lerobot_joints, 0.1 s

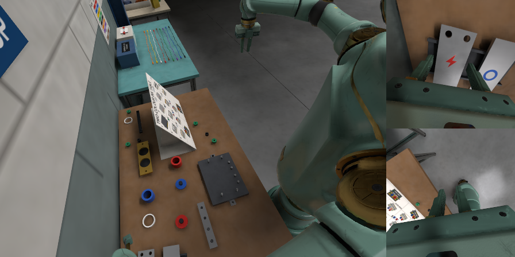R joints 90 72 -83 80 128 -117 106, 442 -523 321, 0 0 -100, -87 -50 0, 23. L joints 50 51 -69 49 100 -76 -40, 455 516 28, 0 0 -100, -83 -55 0, 72. Torso joints 485. Base. Camera 227 429 806, 35 -55 -76, -89 -44 -10
{"right_j1.pos": 90.2, "right_j2.pos": 72.5, "right_j3.pos": -83.1, "right_j4.pos": 79.9, "right_j5.pos": 127.9, "right_j6.pos": -117.0, "right_j7.pos": 106.5, "right_grip.pos": 21, "left_j1.pos": 50.0, "left_j2.pos": 50.9, "left_j3.pos": -68.7, "left_j4.pos": 48.7, "left_j5.pos": 99.8, "left_j6.pos": -75.6, "left_j7.pos": -39.8, "left_grip.pos": 66, "t1.pos": 484.8, "forward.pos": 0.0, "left.pos": 0.0, "turn_left.pos": 0.0}

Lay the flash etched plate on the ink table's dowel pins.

{"right_j1.pos": 90.2, "right_j2.pos": 72.5, "right_j3.pos": -83.1, "right_j4.pos": 79.8, "right_j5.pos": 127.9, "right_j6.pos": -117.0, "right_j7.pos": 106.5, "right_grip.pos": 21, "left_j1.pos": 50.0, "left_j2.pos": 50.8, "left_j3.pos": -68.6, "left_j4.pos": 48.4, "left_j5.pos": 99.9, "left_j6.pos": -75.5, "left_j7.pos": -40.0, "left_grip.pos": 29, "t1.pos": 484.8, "forward.pos": 0.0, "left.pos": 0.2, "turn_left.pos": 0.0}
